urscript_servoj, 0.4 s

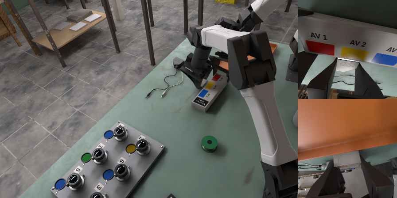R joints 22 1 133 18 54 -49, 331 -110 21, 12 68 -72, -99 17 0, 60. L joints 46 48 60 59 97 33, 399 -51 15, 25 -8 -97, 21 98 -2, 46. Camera 188 621 658, 42 -56 -71, -87 -48 -14
servoj([0.3895, 0.0225, 2.3281, 0.3137, 0.9430, -0.8545]) # right
rq_move(52) # right
servoj([0.7979, 0.8355, 1.0526, 1.0214, 1.6972, 0.5775]) # left
rq_move(98) # left

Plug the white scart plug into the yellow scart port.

rq_move(86) # right
servoj([0.8132, 0.7360, 1.2295, 0.8657, 1.7657, 0.5291]) # left
rq_move(132) # left
